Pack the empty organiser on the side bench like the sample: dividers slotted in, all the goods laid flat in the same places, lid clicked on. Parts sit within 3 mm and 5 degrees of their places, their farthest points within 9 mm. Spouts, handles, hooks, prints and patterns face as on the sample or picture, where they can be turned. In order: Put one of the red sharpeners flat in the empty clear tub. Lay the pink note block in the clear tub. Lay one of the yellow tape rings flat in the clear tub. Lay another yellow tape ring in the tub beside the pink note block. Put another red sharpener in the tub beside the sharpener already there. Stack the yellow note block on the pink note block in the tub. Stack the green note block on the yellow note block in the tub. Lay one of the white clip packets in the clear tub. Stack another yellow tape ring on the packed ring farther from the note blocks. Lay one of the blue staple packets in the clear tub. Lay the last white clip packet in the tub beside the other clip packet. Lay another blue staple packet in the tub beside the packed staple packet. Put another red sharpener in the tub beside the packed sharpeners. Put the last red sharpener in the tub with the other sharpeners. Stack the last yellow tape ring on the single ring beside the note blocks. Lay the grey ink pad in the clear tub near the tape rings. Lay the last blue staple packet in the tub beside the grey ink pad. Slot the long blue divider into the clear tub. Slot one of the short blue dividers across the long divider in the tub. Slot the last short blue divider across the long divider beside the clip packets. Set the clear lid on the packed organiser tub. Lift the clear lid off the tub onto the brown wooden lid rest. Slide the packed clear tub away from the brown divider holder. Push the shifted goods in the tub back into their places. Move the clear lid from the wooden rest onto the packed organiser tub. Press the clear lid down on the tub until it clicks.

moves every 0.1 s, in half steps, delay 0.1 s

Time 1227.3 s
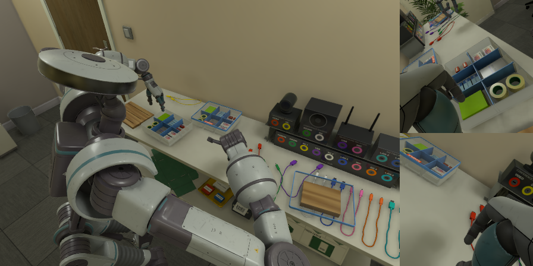C541 R534714443492600501554504584019t521530653i523586654m508554593e544668306 L423714569495600505420493559057t521495654i521389655m509446593e314622538

R611500423502520501500e467472423
R611498423502520501500e469472432
R611500425502520501500e470474441
R611500425502520499500e472476449
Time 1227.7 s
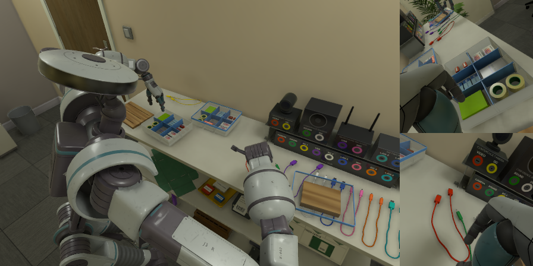C541 R558714427491600504565503576019t521530653i523586654m508554593e537662289 L423714569495600505420493559057t521495654i521389655m509446593e314622538

R611500423502520499500e474478456
R611502423502520499500e478482464
R611500423502520499500e482484471
R611500423502520499500e486488479
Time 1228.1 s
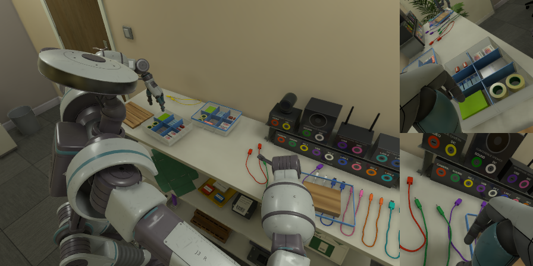C541 R582714411492599507576502565019t521530653i523586655m508554593e531657280 L423714569495600505420493559057t521495654i521389655m509446593e314622538

R611498425502520499500e488492484
R609500425502520499500e493492489
R609502425502520499500e497494495
R610502423502520499500e502496501
